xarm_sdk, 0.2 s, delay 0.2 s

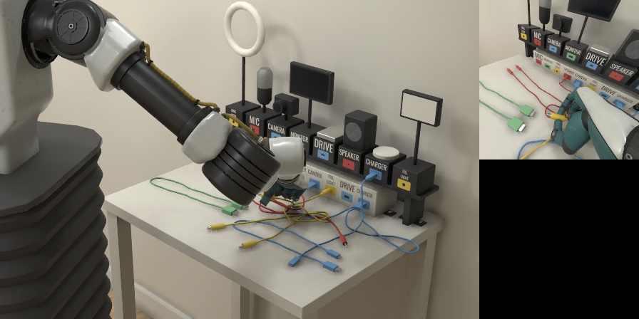R 379 -417 39, 12 40 -91, 96 -29 0, 1, tips 18 34 106, 19 54 108, 7 45 63, -10 43 56, -22 42 51. Base. Camera -1090 -732 809, 88 23 -41, 26 -97 1
arm.set_servo_cartesian([379.2, -417.0, 38.8, 179.9, -24.5, 73.3])
arm.set_gripper_position(5)
arm.move_thumb(17.9, 34.2, 105.9)
arm.move_index(18.8, 54.3, 108.4)
arm.move_middle(6.8, 45.1, 63.0)
arm.move_ring(-10.1, 43.0, 56.0)
arm.move_little(-21.8, 41.7, 50.9)
base.move(0.0, 0.0, 0.0)

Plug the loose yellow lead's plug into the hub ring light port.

arm.set_servo_cartesian([398.3, -409.3, 38.6, 179.9, -25.4, 57.2])
arm.set_gripper_position(0)
arm.move_thumb(18.9, 46.2, 99.0)
arm.move_index(22.0, 39.0, 98.7)
arm.move_middle(6.8, 45.2, 63.1)
arm.move_ring(-10.2, 43.3, 55.8)
arm.move_little(-20.9, 40.9, 50.7)
